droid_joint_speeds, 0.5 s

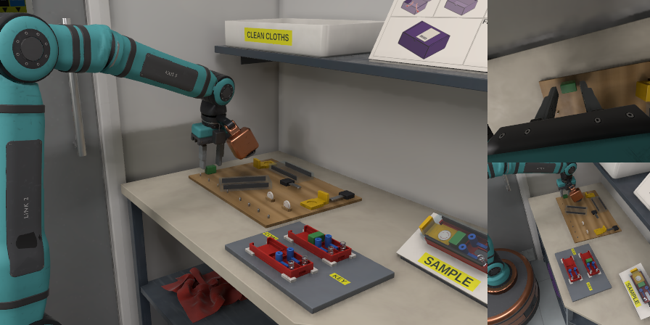R joints -16 3 107 10 67 104, 648 206 41, 0 17 -98, 100 -3 0, 42. Camera -48 -973 482, 54 78 -31, 82 -57 -2

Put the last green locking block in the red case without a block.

[0.00, 0.00, 0.00, 0.00, 0.00, 0.00, 0.78]
